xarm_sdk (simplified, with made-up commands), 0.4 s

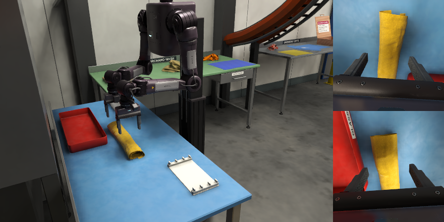R 402 29 117, 0 -1 -100, -100 2 0, 88. L 406 254 116, 0 -1 -100, 100 -2 0, 88. Base. Camera 748 1347 677, -41 -82 -39, -89 46 -3
right.set_servo_cartesian([402.2, 28.7, 116.7, 179.9, -0.3, -91.0])
right.set_gripper_position(679)
left.set_servo_cartesian([405.7, 253.5, 115.5, -179.9, 0.3, 89.0])
left.set_gripper_position(677)
base.move(0.0, 0.0, 0.0)

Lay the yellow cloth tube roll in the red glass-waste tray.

right.set_servo_cartesian([401.4, 26.7, 117.0, 179.9, -0.1, -91.0])
left.set_servo_cartesian([404.9, 251.5, 116.3, -179.9, 0.1, 89.0])
base.move(6.9, 17.1, 0.1)
